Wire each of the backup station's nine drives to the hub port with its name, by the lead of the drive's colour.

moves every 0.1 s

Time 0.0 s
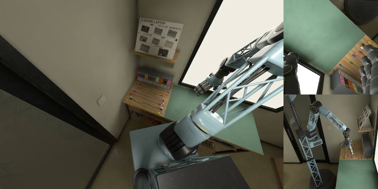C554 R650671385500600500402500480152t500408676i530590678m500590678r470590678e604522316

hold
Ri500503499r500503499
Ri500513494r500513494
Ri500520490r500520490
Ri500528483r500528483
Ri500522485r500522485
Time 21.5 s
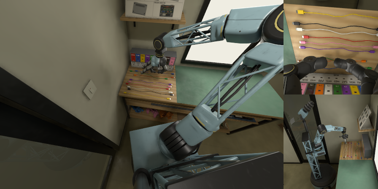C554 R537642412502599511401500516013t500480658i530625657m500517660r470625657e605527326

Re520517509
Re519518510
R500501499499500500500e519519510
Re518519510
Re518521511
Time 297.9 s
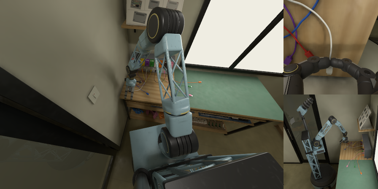C554 R475704414487599498487497401000t500488658i530624657m500508660r470624657e526540365

hold
hold
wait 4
R502488503
R504475507500501500500
R512458513500504500500
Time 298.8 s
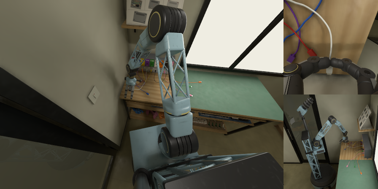C554 R475699415487599499487497401000t500488658i530626655m500508660r470626656e528537363

R521452518500509500500
R534460525502521500500e513477476
R546476528503531499500e505483481
R553487530503537499500e500489486
R555489531503538498500e498492490
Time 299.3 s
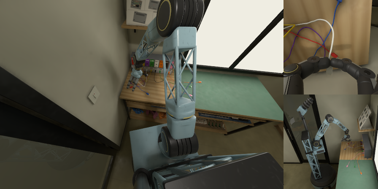C554 R494683428489599507449500414000t500488658i530626655m500508660r470626656e534528353

R555489530503538497500e494495492
R553490530503538497500e490498495
R554490531503538496500
R554489531502537496500
R553489530501537496500
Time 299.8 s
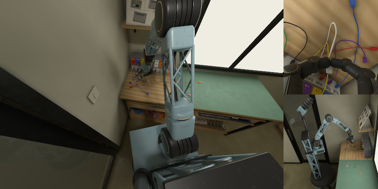C554 R522678443501599514407506464000t500488658i530626655m500508660r470626656e530527352

R553490532501537496500
R548495537501533495500
R542501544501526496500
R528510549500515497500
R517515549e498536536
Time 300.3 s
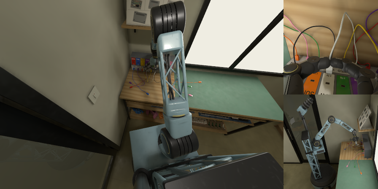C554 R545676463513599511402512515000t500488658i530626655m500508660r470626656e527538363

R506515538e498530528
R502511525
R501505511
hold
hold
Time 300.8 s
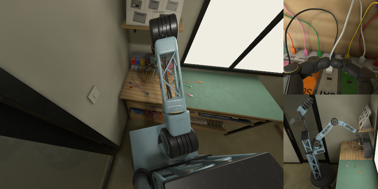C554 R547681474514598511402512515000t500488658i530626655m500508660r470626656e527547372

hold
R500498504502500500500
R500496509
R500498510502500500500
R501502508
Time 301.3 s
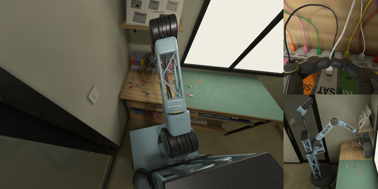C554 R547680477514598513402512515000t500488658i530626655m500508660r470626656e527548372

R501503505
R500502504
R500501503
R500501503
R501500503
